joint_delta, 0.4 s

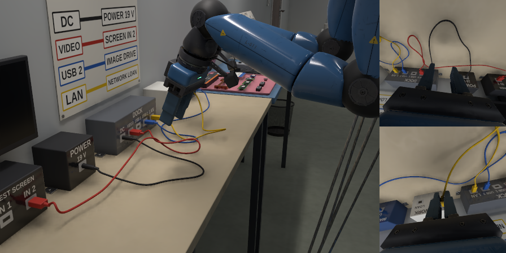R joints 10 3 102 7 -82 -9, 541 -264 100, 41 6 -91, -1 100 6, 13. L joints -20 -5 117 -4 -90 10, 461 96 133, 38 -6 -92, 15 99 -1, 40. Torso joints 801. Base. Camera 164 863 389, 30 -90 -33, -95 -32 0

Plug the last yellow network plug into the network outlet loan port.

R499501494465514499487 L497501500493497500500 B500500500
